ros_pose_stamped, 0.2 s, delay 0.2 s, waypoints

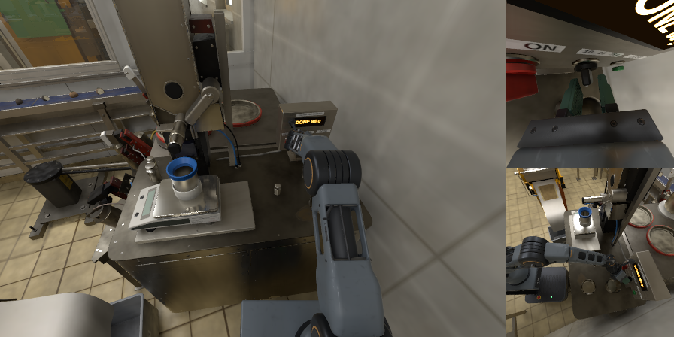R 763 -77 138, 67 -47 -58, 11 -71 70, 28. Base. Camera 22 167 701, 72 0 -69, 0 -100 0
pose: {position: {x: 0.7633, y: -0.0767, z: 0.1382}, orientation: {x: 0.869, y: 0.182, z: 0.314, w: 0.335}}
gripper: {position: 0.0279}
base: {forward: 0.0000, left: 0.0000, turn_left: 0.000}

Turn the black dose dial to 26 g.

pose: {position: {x: 0.7694, y: -0.0816, z: 0.1331}, orientation: {x: 0.868, y: 0.181, z: 0.318, w: 0.336}}
gripper: {position: 0.0249}
base: {forward: 0.0001, left: 0.0000, turn_left: -0.001}
